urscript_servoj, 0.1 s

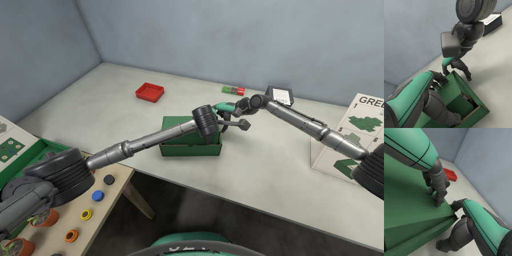R joints 51 42 -61 77 86 -41 -17, 566 -137 58, -5 26 -96, 79 60 12, 75, tips 15 2 124, 24 91 126, 7 92 125, -10 40 66, -21 39 60. L joints 53 13 -73 97 12 -80 64, 486 -88 116, 11 -2 -99, -98 18 -11, 84, tips 16 1 124, 20 -97 125, 4 -98 124, -13 -89 121, -28 -90 109. Torso joints 305. Base. Head -3 46. Camera 108 -4 576, 64 -4 -76, -5 -100 0
servoj([0.8816, 0.7309, -1.0600, 1.3477, 1.4961, -0.7119, -0.2942]) # right
rq_move(57) # right
set_thumb([0.015, 0.002, 0.124]) # right
set_index([0.024, 0.091, 0.126]) # right
set_middle([0.007, 0.092, 0.125]) # right
set_ring([-0.010, 0.040, 0.066]) # right
set_little([-0.021, 0.039, 0.060]) # right
servoj([0.9260, 0.2201, -1.2700, 1.6879, 0.2048, -1.3951, 1.1239]) # left
rq_move(33) # left
set_thumb([0.016, 0.001, 0.124]) # left
set_index([0.020, -0.097, 0.125]) # left
set_middle([0.004, -0.098, 0.124]) # left
set_ring([-0.013, -0.089, 0.121]) # left
set_little([-0.028, -0.090, 0.109]) # left
set_torso([0.305])
set_base([0.000, 0.000, 0.0000])
set_head([-0.0524, 0.8040])

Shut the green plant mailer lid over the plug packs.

servoj([0.8821, 0.7301, -1.0599, 1.3457, 1.4977, -0.7143, -0.2977]) # right
rq_move(60) # right
set_thumb([0.015, 0.002, 0.125]) # right
set_index([0.024, 0.088, 0.126]) # right
set_middle([0.006, 0.091, 0.125]) # right
servoj([0.9239, 0.2130, -1.2595, 1.6775, 0.2514, -1.4178, 1.1033]) # left
rq_move(4) # left
set_thumb([0.015, 0.009, 0.124]) # left
set_index([0.020, -0.104, 0.125]) # left
set_middle([0.004, -0.105, 0.125]) # left
set_ring([-0.013, -0.101, 0.121]) # left
set_little([-0.027, -0.099, 0.105]) # left
set_base([0.000, 0.000, 0.0003])
